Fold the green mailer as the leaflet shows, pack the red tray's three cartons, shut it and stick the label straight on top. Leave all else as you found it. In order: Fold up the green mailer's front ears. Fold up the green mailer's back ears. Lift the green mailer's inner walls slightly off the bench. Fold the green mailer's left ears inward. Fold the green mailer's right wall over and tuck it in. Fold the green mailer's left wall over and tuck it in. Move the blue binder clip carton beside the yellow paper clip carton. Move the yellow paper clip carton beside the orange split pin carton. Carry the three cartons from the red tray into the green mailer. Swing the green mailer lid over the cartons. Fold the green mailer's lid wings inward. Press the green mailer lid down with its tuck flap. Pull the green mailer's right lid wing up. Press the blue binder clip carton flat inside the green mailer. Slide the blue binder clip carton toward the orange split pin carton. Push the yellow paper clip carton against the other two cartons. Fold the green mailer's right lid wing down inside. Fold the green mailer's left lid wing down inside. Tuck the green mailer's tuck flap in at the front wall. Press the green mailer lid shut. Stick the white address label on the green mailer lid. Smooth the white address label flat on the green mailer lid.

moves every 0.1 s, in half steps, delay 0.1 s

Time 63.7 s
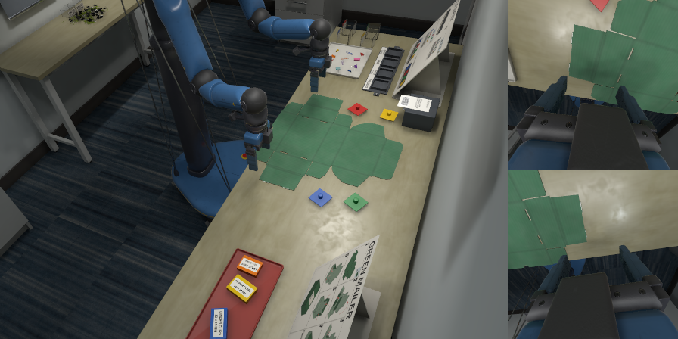C547 R485738488500600500460500408094e440704550 L544746596500600500460500408094e489703651

hold
B499496499
B498487496
B495476493
B493466490
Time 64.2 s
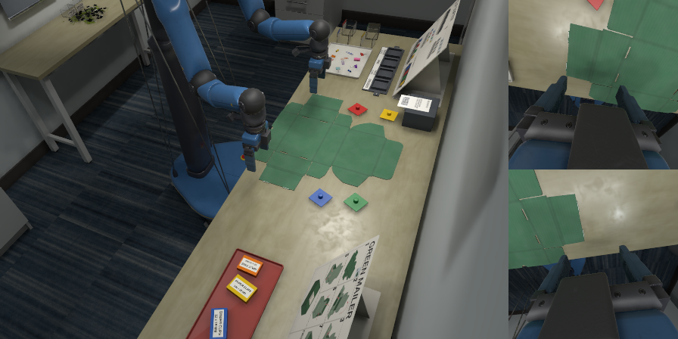C547 R483737486500600499459499409094e438704548 L542746593500600499459499409094e487703649

R492504490 B492460488
B493460488
B493466490
B495476492
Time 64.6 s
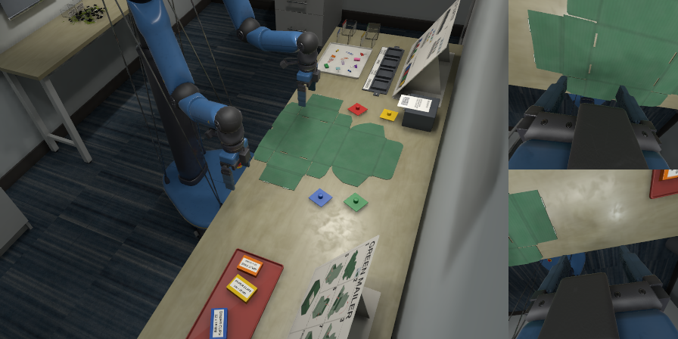C547 R466738467500600500456500410094e426704533 L529746572500600500456500410094e478703633

B497488496
hold
hold
hold
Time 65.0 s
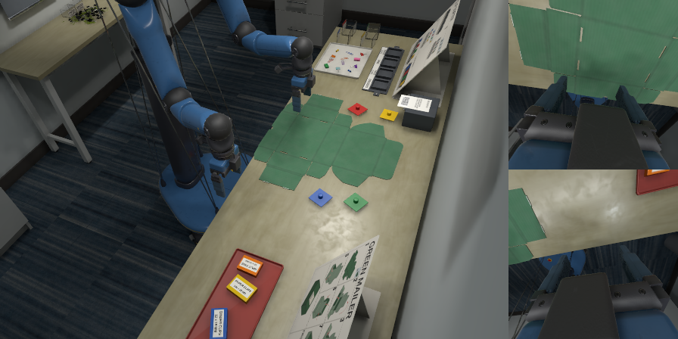C547 R461738464500600500455500411094e420704527 L526746568500600500455500411094e474703626

hold
hold
hold
hold
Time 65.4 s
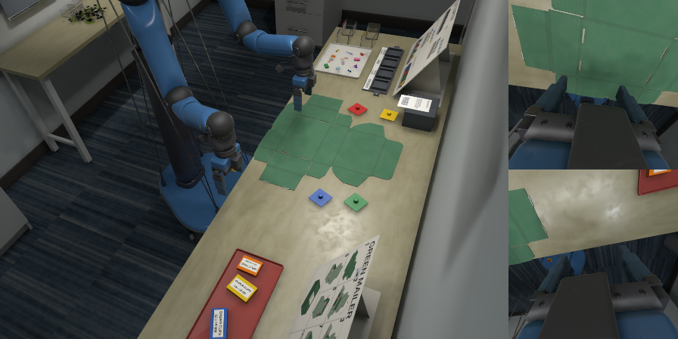C547 R462738464500600500455500411094e420704528 L526746568500600500455500411094e474703627

hold
hold
hold
R518516544501500496482 L498516540494500495470
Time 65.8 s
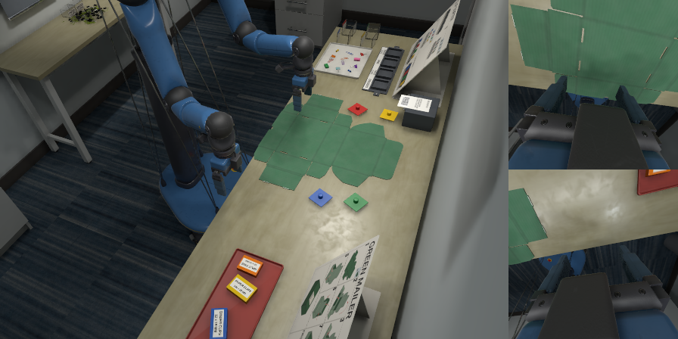C547 R462738464500600500455500411094e420704528 L527746568500600500455500411094e474703627

R537534585499500492463 L496534580489500491460
R541538604499500489500 L495540597486500491460
R543534605499500489460 L495538597485498490460
R543536602500500490460 L496540596486498489460
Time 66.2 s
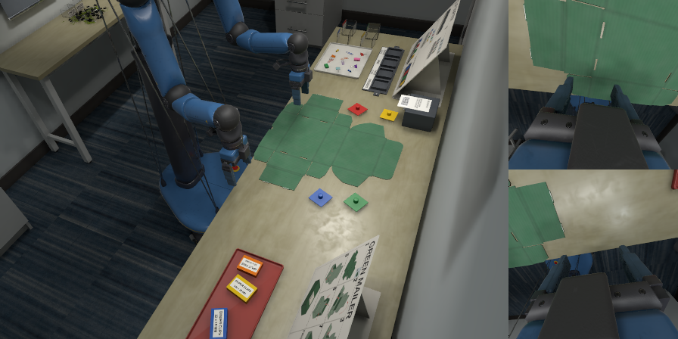C547 R471746485507600499455503411094e415709542 L526754587507599490456494411058e462710644

R544540598500500490460 L497538586488500490472
R545540597502502488500 L498522550
R544540598502502488460
R540538593500500490463 L500500500
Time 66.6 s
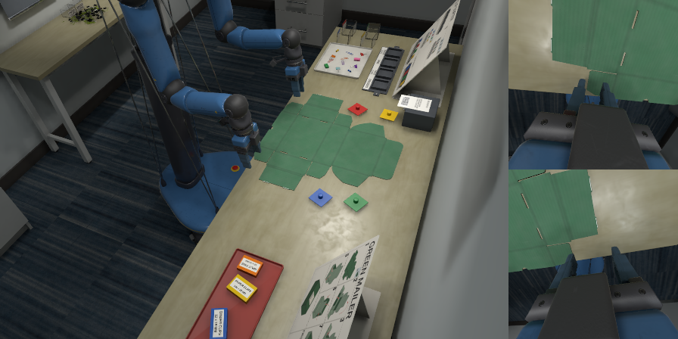C547 R480754507515599500455506411054e408712554 L525759599511598484455491411030e453712653

R537532585500500490500 L500500500
R525520557
R511508525
R503502505
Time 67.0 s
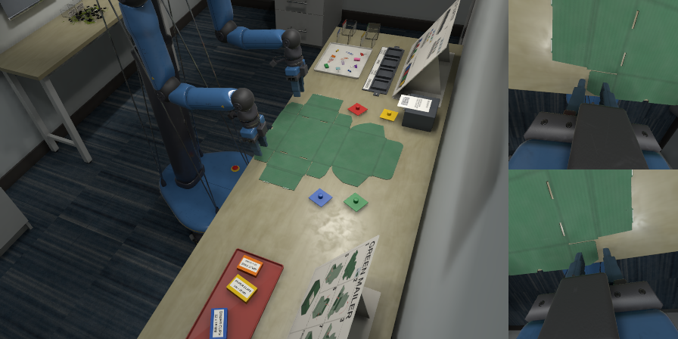C547 R486759520519598499455508411030e405713558 L525759599511598485455491411030e453712653

hold
hold
R500500500
hold
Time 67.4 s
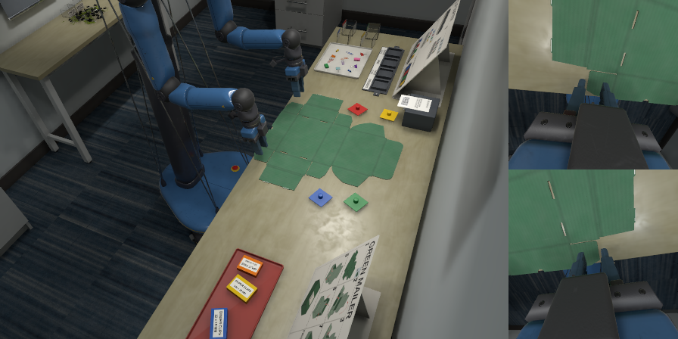C547 R486759520519598500455508411030e405713558 L525760599511598485455491411030e453712653

hold
hold
hold
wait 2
R498498499
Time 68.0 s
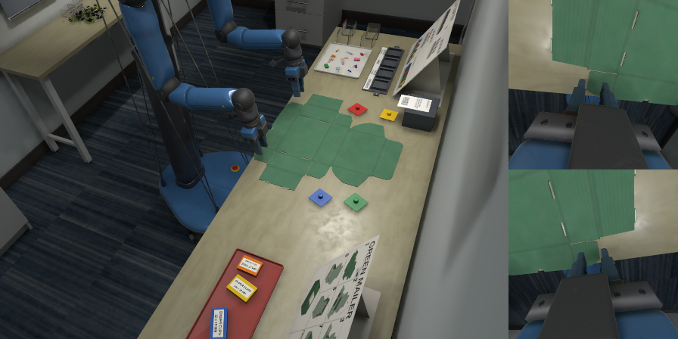C547 R486759520519598500455508411030e405713558 L525759599511598485455491411030e453712653

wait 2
R500500500
hold
R500504500 L500504500
R500526500 L500526500
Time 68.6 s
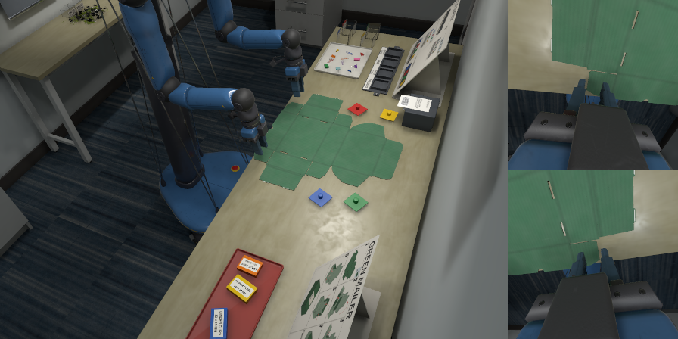C547 R486759520519598500455508411030e405713558 L525760599511598485455491411030e453712653

R499550502 L500550500
R499552502 L499552502
R499542502 L500542500
R500532500 L500532500
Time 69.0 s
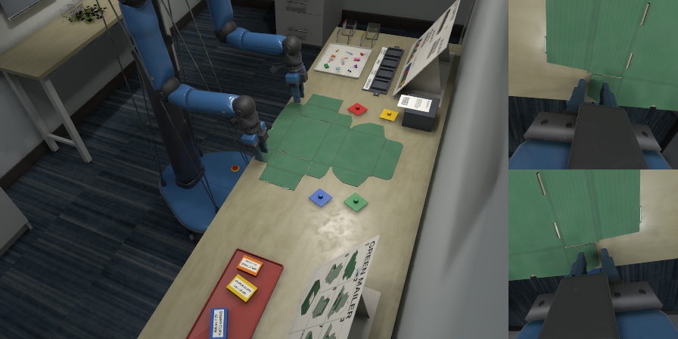C547 R485769520519598500455508411030e404713558 L525769599511598485455491411030e453713653

R500522500 L500522500
R500510500 L499512502
hold
hold
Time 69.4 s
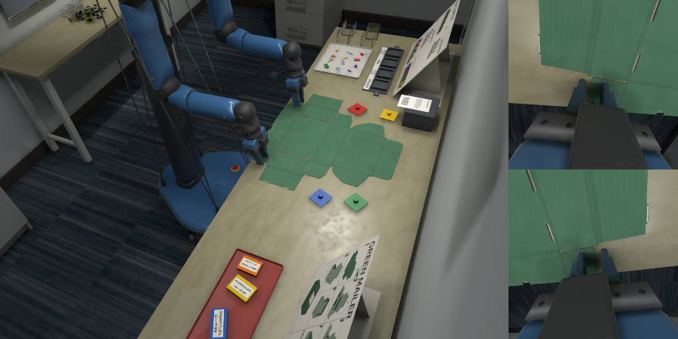C547 R486773520519598500455508411030e404713558 L525773599512598485455491411030e453712653

R500508500 L500510500
R500512500 L500514500
hold
hold
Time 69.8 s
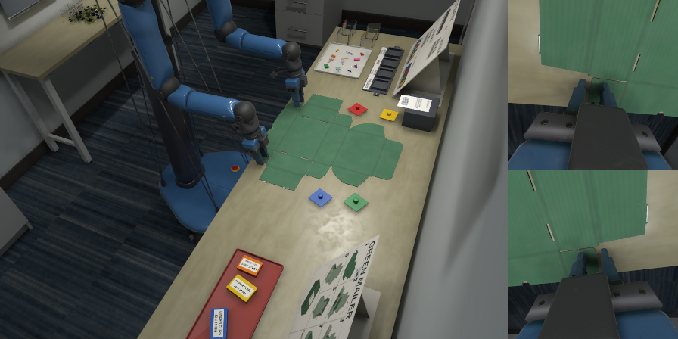C547 R486773520519598499455508411030e404712558 L525773599512598485455492411030e453712653

R502506507 L495508493499500502500
R507498514 L493500486
R507498516 L491500482
R505498509501500498500 L493498484
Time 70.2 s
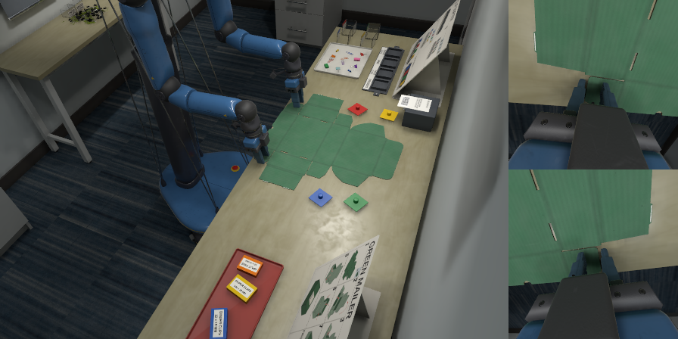C547 R487773522519598499455508411030e404713558 L524773598512598485455492411031e452713653

R491498498 L486498483
R482498490 L477498481
R479498488 L472498480
R480498489 L477500481
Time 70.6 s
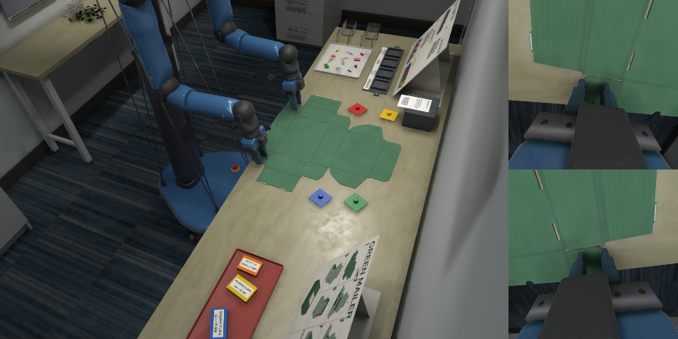C547 R484773520519598499455508411031e403713559 L521773595512598485455492411031e452713653

R488498495 L485500487
hold
R500500503
hold
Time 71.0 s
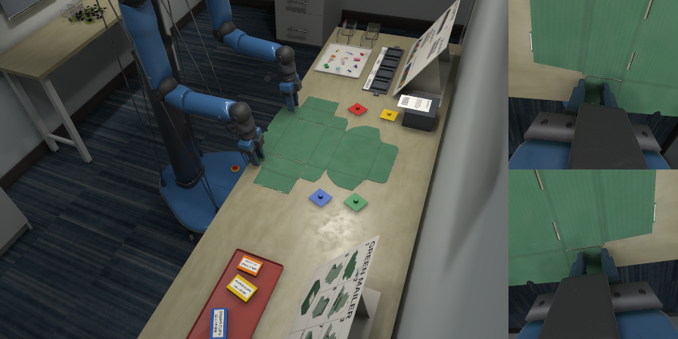C547 R482772519519598499455508411031e401713559 L519773593512598485455492411031e451713654

hold
R498502496 L502502501
R496504492 L505504507
R502502501 L501504498
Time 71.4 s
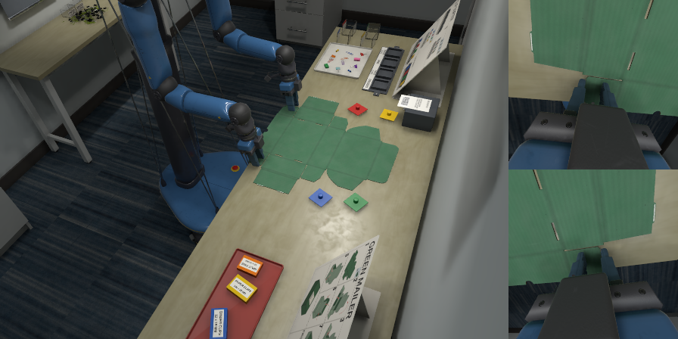C547 R481773518519598500455509411030e401713559 L519773593512598485455491411030e451713654

R508502512 L498504490
R508496512 L496498489
R506490508 L496492492
R505478509500500500500 L496478489500500500500
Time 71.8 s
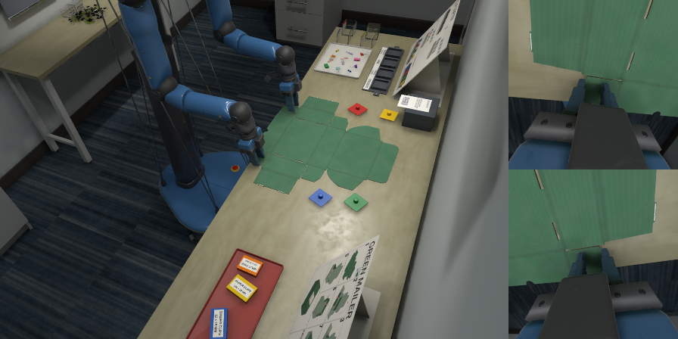C547 R482772519519598499455507411032e401713559 L519772593512598486455493411032e451713653

R505468512 L493466486
R507464516500500500500 L490462481500500500500
R508466519 L490466481
R502478507509500495500 L496476492491500505500
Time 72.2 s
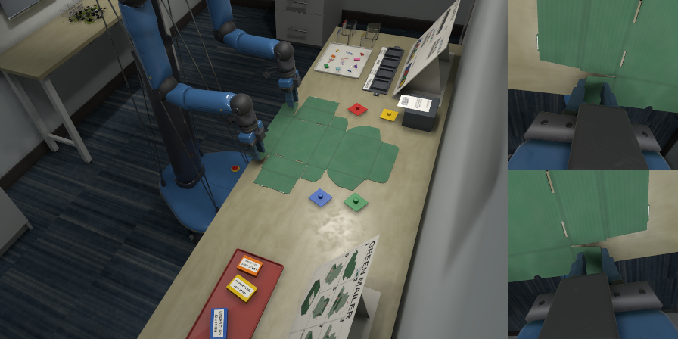C547 R483765520518598496455505411031e402713559 L518765592513598488456495411032e452713653

R495496491519500490500 L504494508480500509500
R491530477527500486500 L511530522473500514500
R489558478530500486500 L511558522470500514500
R498542496522500489500 L502542504480500509500
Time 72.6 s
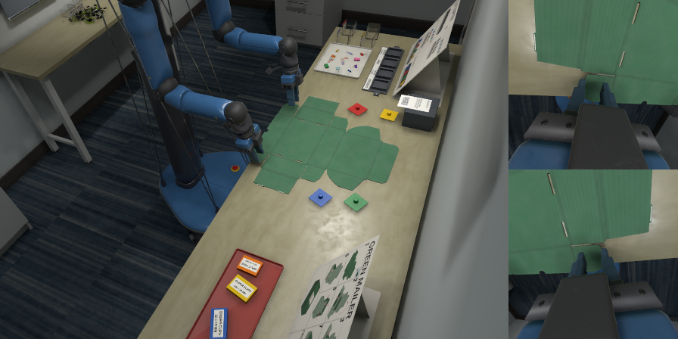C547 R481770517526595514457525413030e402713558 L520770594504595470457475413030e450713655

R507508514509500495500 L493510486489500504500
R509486518507500495500 L491488482491500505500
R507470514509500495500 L494472485491500505500
R510456519511500496500 L491454477489500504500
